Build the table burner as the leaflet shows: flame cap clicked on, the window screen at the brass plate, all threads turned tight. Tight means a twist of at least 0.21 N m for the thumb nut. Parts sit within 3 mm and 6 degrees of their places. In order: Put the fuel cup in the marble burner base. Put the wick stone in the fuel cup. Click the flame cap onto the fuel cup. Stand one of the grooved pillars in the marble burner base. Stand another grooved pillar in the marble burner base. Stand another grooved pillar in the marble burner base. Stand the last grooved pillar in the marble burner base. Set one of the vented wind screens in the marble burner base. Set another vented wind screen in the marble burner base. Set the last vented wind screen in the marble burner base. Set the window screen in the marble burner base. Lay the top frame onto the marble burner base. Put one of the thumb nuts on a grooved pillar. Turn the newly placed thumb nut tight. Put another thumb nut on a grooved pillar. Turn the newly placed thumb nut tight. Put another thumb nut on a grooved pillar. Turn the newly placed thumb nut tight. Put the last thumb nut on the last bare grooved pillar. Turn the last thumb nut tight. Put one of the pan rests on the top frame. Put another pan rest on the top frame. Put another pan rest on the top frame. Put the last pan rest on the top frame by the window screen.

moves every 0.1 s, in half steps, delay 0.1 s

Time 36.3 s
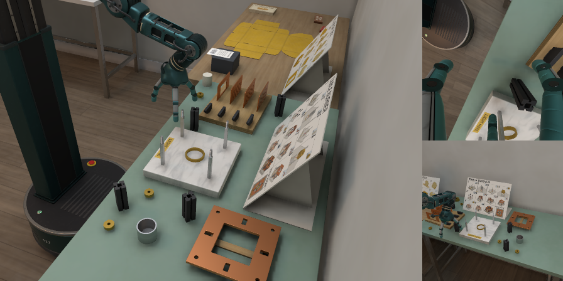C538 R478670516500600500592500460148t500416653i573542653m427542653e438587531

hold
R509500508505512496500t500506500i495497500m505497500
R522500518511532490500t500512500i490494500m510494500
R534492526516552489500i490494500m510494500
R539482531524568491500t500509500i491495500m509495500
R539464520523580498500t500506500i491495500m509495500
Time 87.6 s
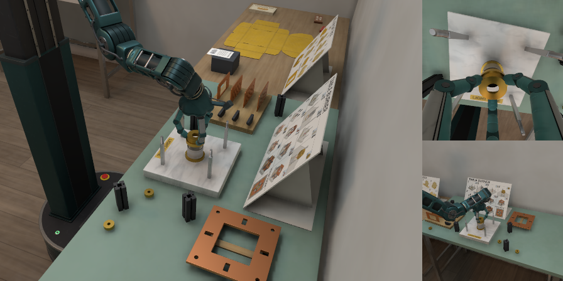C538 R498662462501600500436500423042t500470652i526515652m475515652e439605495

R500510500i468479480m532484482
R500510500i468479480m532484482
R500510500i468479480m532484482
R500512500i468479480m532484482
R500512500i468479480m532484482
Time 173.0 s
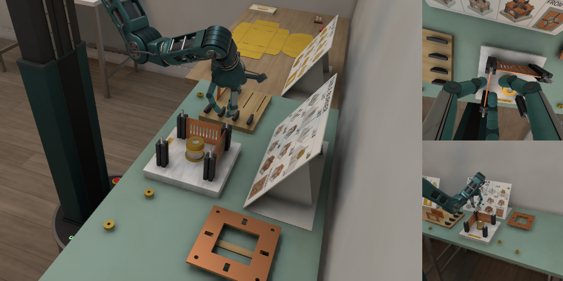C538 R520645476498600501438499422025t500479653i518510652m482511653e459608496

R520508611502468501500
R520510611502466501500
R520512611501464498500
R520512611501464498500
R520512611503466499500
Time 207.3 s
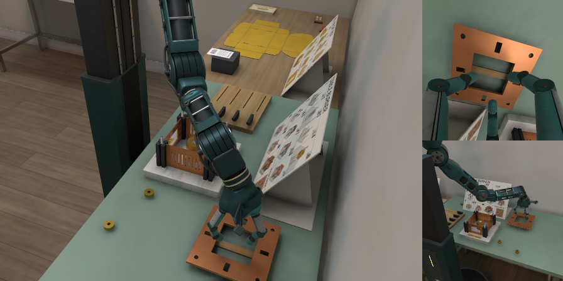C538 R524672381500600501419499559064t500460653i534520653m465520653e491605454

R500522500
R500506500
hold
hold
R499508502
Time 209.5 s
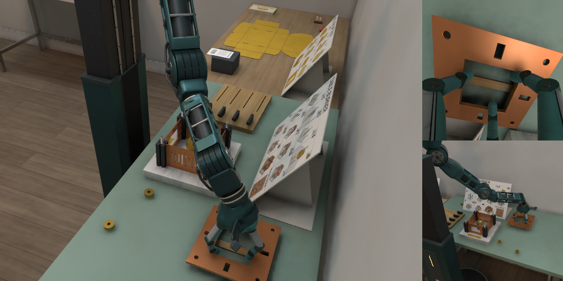C538 R524683381500600501420499559074t500452652i538522652m460523652e492602450

Rt500479499i533519496m471517497
Rt500478499i535520496m470517497
Rt500476499i537521495m469518496
R502510501498498499500t500475499i538522495m468519496
Rt500474498i540523493m467519495
Rt500473498i542524493m465520495
Rt500472498i543525492m464521495
Rt500470498i545526491m463521494
Rt500469497i546526490m462522493
Rt500468496m461523492
Rt500467496m460523492
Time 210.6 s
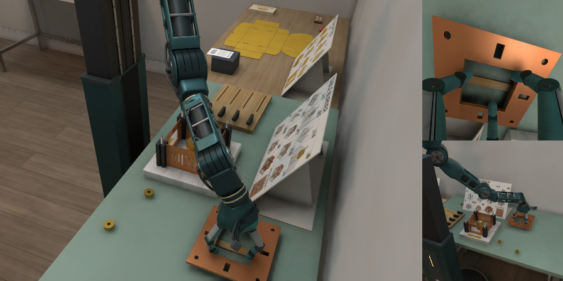C538 R524683381499600501419499559076t500452652i538522652m459524652e492602450

Rt500466496m459524492
Rt500465496m459524491
Rm458524490
Rt500464496m457525490
Rt500463495m457525489
hold
Rt500462494
R502512504
Rt500461494
R502510504
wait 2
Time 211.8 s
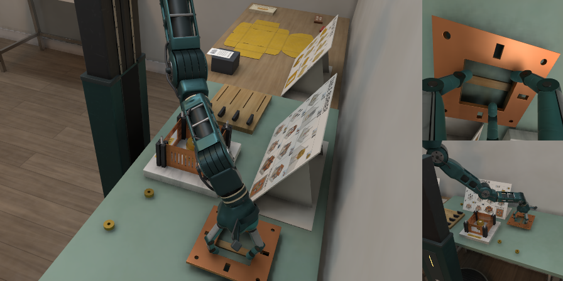C538 R524682381499600501419498559078t500451652i538522652m458524652e492602450

R503508502
R503506502
R503502502
R503498502
R503494502
R502488501
R500482500
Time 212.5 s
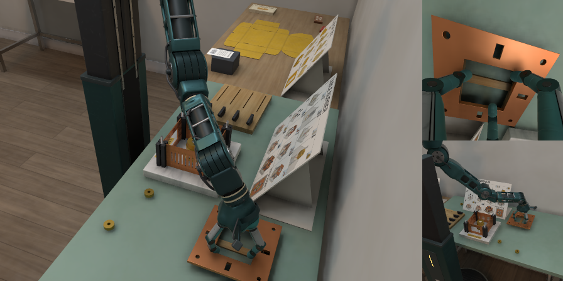C538 R524682382499600501419498558079t500450652i538522652m457525652e492603451

R498476499t500462494
R498472499
R500474500t500461494
R500480500
R500488500
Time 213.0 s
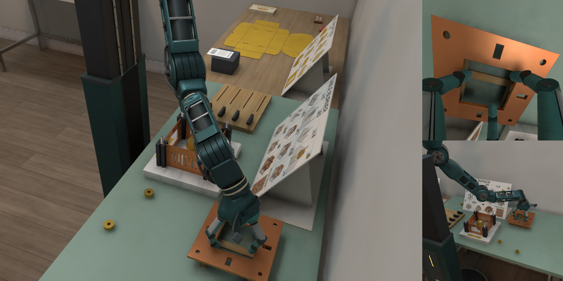C538 R524677382500600500419500559079t500450652i538522652m457525652e491605454

hold
hold
hold
B494500500
B484500500
B472500500
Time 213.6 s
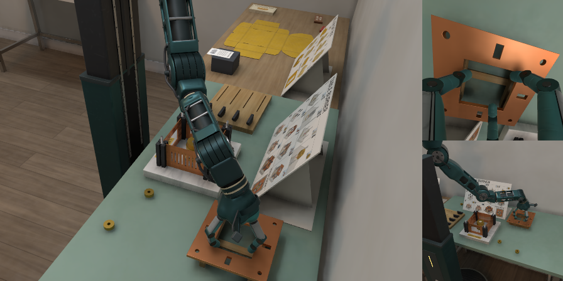C538 R523676382499600500419499559079t500450652i538522652m457525652e490605454

B461500500
B451500500
B444500500
Rt500460494 B438500500
B434500500
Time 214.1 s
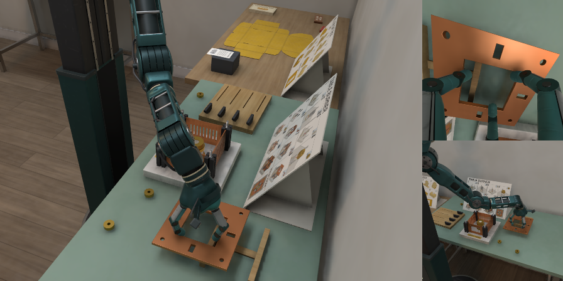C538 R499676390500600500419500559079t500450652i538522652m457525652e470605461

B434500501
B435500501
B437500500
R502496501 B442500500
B449500500
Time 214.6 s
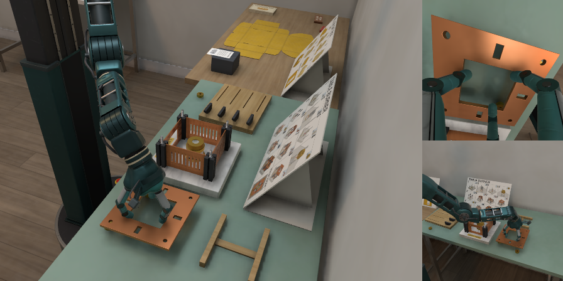C538 R466676402500600500419500559079t500450652i538522652m457525652e437605473

B458500500
B468500500
B479500500
hold
hold
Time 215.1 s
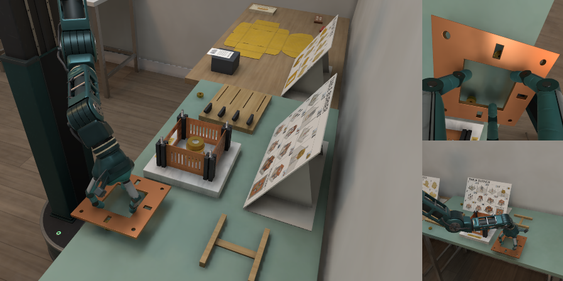C538 R449676408500600500419500559079t500450652i538522652m457525652e417605480

hold
hold
hold
hold
hold
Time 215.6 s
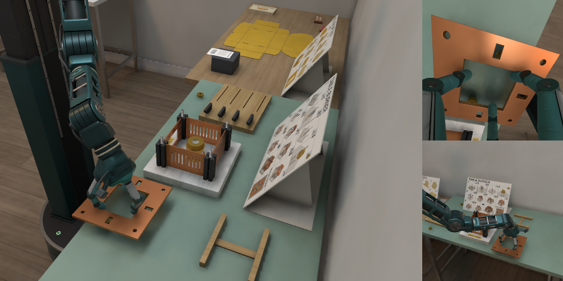C538 R451676408500600500419500559079t500450652i538522652m457525652e417605480

hold
hold
R502500501
hold
hold
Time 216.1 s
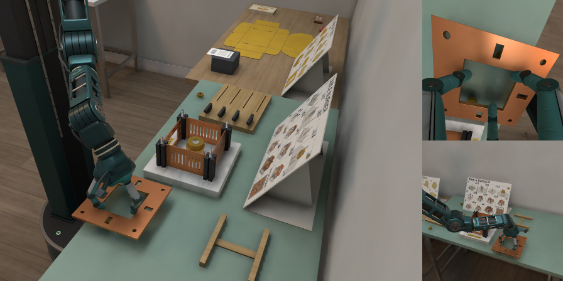C538 R450676408500600500419500559079t500450652i538522652m457525652e417605480

R499468502500494500500
R502440504500484500500
R509422508500476500500
R516416517500468500500
R525416527500462500500
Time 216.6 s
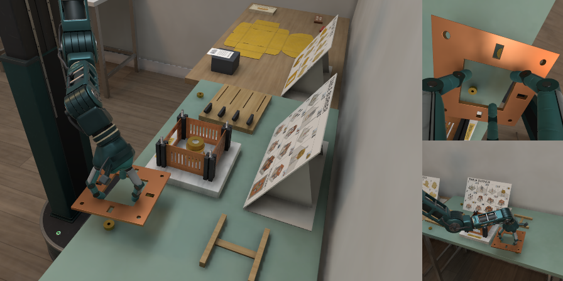C538 R451664409499600500412500547079t500450652i538522652m457525652e417606481

R533422537500456500500
R543434545502452501500t500461494
R552446553502448501500
R557460559502446501500
R561470564502444501500
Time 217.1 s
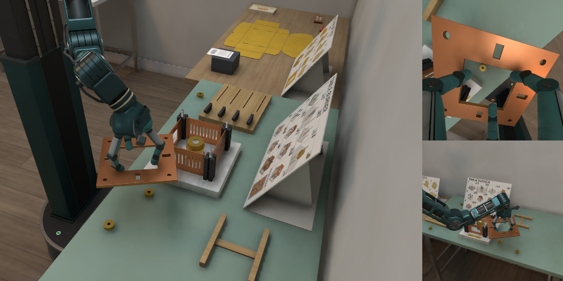C538 R462648420499600499400499506079t500450652i538522652m457525652e421605481

R563480565502442501500
R562488567502442501500
R562492567502444501500
R563492565502448501500
R563492565503450499500
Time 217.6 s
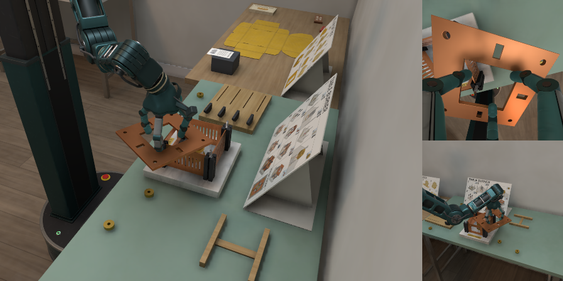C538 R478644437498600498411497454079t500450652i538522652m457525652e430604484

R562492567502452501500
R560492566502458501500
R560494566502462501500
R554508557502468501500
R546524547500476500500
